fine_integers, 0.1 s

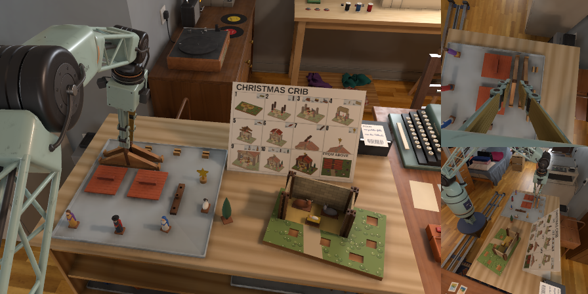R 1005 175 137, 0 22 -98, 100 0 0, 26. Base. Camera 185 -286 888, 73 13 -67, 16 -99 -2
100454,17521,13676,-21014,-21079,-2257,2600,0,0,0

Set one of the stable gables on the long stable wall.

100454,17522,13276,-20991,-21079,-2361,2599,-1,-8,3
